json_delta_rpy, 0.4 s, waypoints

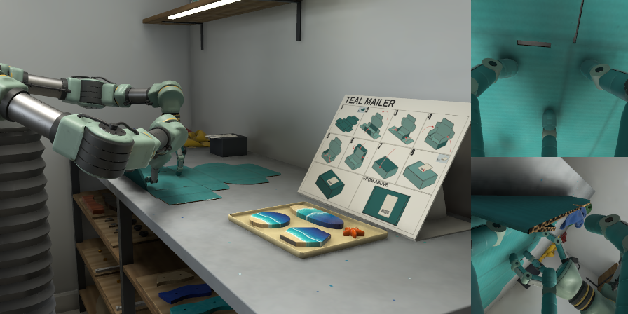R 480 -48 71, 1 89 -45, 0 45 89, 82, tips 0 -49 146, 43 25 147, -42 24 147. L 602 73 17, 0 0 -100, 82 57 0, 76, tips 0 46 146, 40 -23 146, -40 -24 146. Base. Camera 83 -1383 330, 45 88 -18, 89 -46 0

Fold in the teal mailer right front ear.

{"right": {"position": {"x": 0.1, "y": 0.9, "z": -1.4}, "rotation": {"roll": 0.1, "pitch": 0.1, "yaw": 0.1}, "thumb": {"thumb_x": 0.0, "thumb_y": 0.1, "thumb_z": 1.0}, "index": {"index_x": 0.2, "index_y": 0.0, "index_z": -0.4}, "middle": {"middle_x": 0.2, "middle_y": 0.2, "middle_z": -0.4}}, "left": {"position": {"x": -1.0, "y": -0.5, "z": -12.0}, "rotation": {"roll": 0.1, "pitch": -0.5, "yaw": 0.1}, "grip": 0.56, "index": {"index_x": -2.4, "index_y": -1.7, "index_z": 1.5}, "middle": {"middle_x": -3.8, "middle_y": -3.0, "middle_z": 2.3}}, "base": {"forward": 0.2, "left": 0.0, "turn_left": 0.0}}
